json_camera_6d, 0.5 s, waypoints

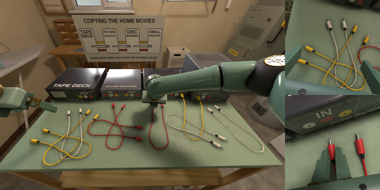R 59 47 595, 4 37 93, 100 5 -7, 11. L -366 48 372, 1 39 92, 100 0 -1, 110. Base. Head 0 41. Camera 453, 0 -75 -66
{"right": {"position": [0.059, 0.047, 0.595], "rotation": [0.067, -0.926, 0.371, 0.997, 0.046, -0.066], "gripper": 0.011}, "left": {"position": [-0.366, 0.048, 0.372], "rotation": [0.003, -0.921, 0.390, 1.000, 0.000, -0.009], "gripper": 0.110}, "base": [0.000, 0.000, 0.000], "head": [0.000, 0.722]}

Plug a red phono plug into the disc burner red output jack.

{"right": {"position": [0.134, 0.016, 0.583], "rotation": [0.004, -0.929, 0.370, 1.000, -0.001, -0.013], "gripper": 0.000}, "left": {"position": [-0.366, 0.048, 0.372], "rotation": [0.004, -0.921, 0.389, 1.000, 0.000, -0.009], "gripper": 0.110}, "base": [0.000, 0.000, 0.001], "head": [-0.001, 0.722]}
